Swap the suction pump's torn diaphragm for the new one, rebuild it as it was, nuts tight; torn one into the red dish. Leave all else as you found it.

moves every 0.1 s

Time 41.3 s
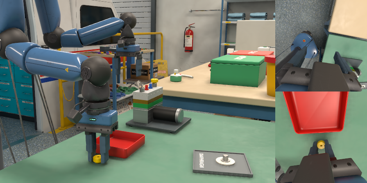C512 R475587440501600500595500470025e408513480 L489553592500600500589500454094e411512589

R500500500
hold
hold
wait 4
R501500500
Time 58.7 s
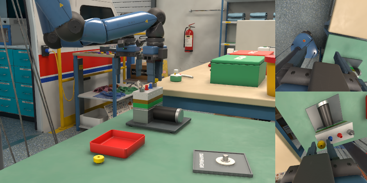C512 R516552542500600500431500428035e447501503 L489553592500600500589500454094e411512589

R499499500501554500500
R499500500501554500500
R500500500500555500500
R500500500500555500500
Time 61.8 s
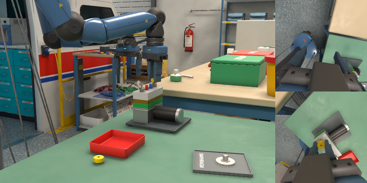C512 R516551541500600500566500425026e447501503 L489553592500600500589500454094e411512589

R500500501500446500500
R500500501500446500500
R500500501500445500500
R500500501500445500500
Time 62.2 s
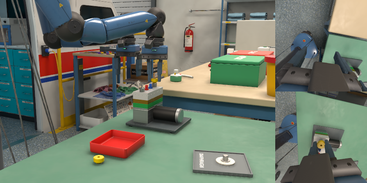C512 R516551541500600500600500499026e447501503 L489553592500600500589500454094e411512589

R500500501500446500500
R500500501500446500500
R500500501500446500500
R500500501500445500500
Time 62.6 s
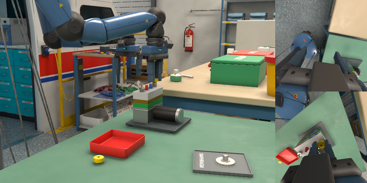C512 R516551541500600500569500573026e447501503 L489553592500600500589500454094e411512589

R499500501500445500500
R499500501500445500500
R499500501500446500500
R499500501500450500510
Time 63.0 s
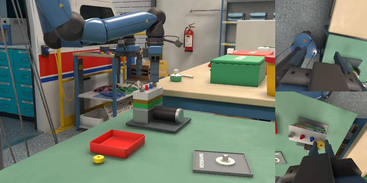C512 R516551542500600500493500600026e447501503 L490553592500600500589500454094e411512589

R499500500500467500500
R499500500500486500500
hold
hold
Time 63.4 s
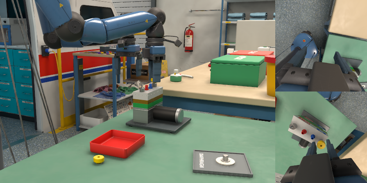C512 R516551542500600500472500596036e447501503 L489553592500600500589500454094e411512589

hold
hold
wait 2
R500500500500523500500
R500500500500546500500
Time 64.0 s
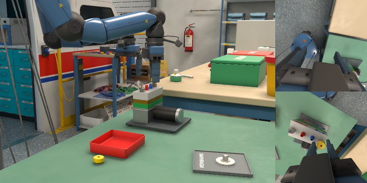C512 R516551542500600500496500600036e446501503 L489553592500600500589500454094e411512589

R500499500500553500500
R500499500500554500500
R500500500500554500500
R500500500500554500500
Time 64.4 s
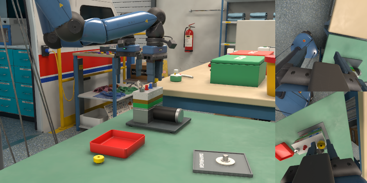C512 R516551542500600500571500571036e447501503 L489553592500600500589500454094e411512589

R500499500500554500500
R500499500500554500500
R500500500500554500500
R499500500500554500500
